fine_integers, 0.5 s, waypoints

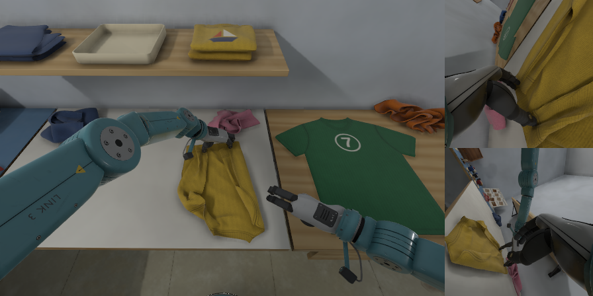R 358 -138 132, 59 43 -68, 18 75 64, 30, tips 15 24 125, 21 70 125, 4 70 125. L 629 19 18, 29 4 -96, -24 97 -4, 83, tips 14 2 125, 21 -97 126, 4 -96 126. Base. Head 0 50. Camera 130 0 604, 65 0 -76, 0 -100 0
35758,-13831,13244,5147,24193,8038,3039,1517,2433,12457,2119,6965,12507,398,6980,12526,62938,1949,1817,-3554,28245,3,8329,1449,206,12504,2123,-9668,12591,372,-9578,12553,0,0,0,-5,8669

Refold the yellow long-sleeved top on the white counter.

39090,-5360,9977,907,29111,9222,3579,1516,2138,12457,2119,7257,12506,398,7268,12525,62936,1964,1620,-3548,28242,11,8213,1485,133,12520,2126,-9625,12602,373,-9596,12553,13,6,-1,-12,8644
